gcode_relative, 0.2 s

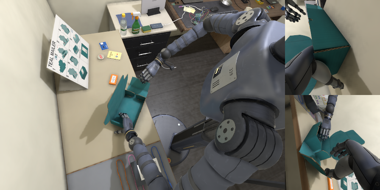R 408 -138 926, 47 42 -77, -10 90 43, 46, tips 15 16 125, 21 77 126, 4 78 126, -13 79 122, -28 81 109. L 434 189 840, 73 8 -67, -7 100 4, 93, tips 15 8 124, 21 -101 126, 4 -101 125, -13 -102 122, -27 -101 104. Base. Camera 313 380 1747, 6 -44 -90, -92 -38 12

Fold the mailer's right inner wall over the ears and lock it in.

T1 G91 G1 X-0.7 Y0.0 Z-15.5 A0.0 B0.0 C0.0 S36.1
T1 M100 (thumb) -0.1 4.2 -0.5
T1 M100 (index) 0.0 -2.6 -0.5
T1 M100 (middle) 0.0 -1.1 -0.2
T1 M100 (ring) 0.0 -4.4 0.0
T1 M100 (little) 0.0 -4.4 0.0
T2 G91 G1 X0.0 Y0.0 Z0.0 A0.0 B0.0 C0.0 S78.3
